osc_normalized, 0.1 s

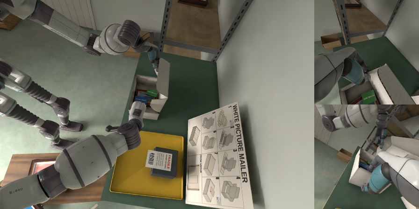R 718 -52 901, 6 35 -93, 11 93 36, 20, tips 21 30 153, 22 86 155, 8 53 92. L 772 187 1017, 49 -38 -79, -18 -93 33, 0, tips 23 -47 153, 26 -66 155, 9 -56 78. Base. Camera 776 -448 1692, 3 51 -86, 98 14 12

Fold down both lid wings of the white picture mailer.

[0.000, 0.000, 0.000, 0.000, 0.000, 0.000, 0.67, 0.000, 0.000, 0.000, 0.000, 0.000, 0.000, 0.000, 0.000, 0.000, 0.000, -0.004, 0.005, 0.010, -0.010, -0.022, 1.00, 0.000, 0.000, 0.000, 0.001, -0.009, 0.008, 0.000, 0.000, 0.000, 0.000, 0.000, 0.000]
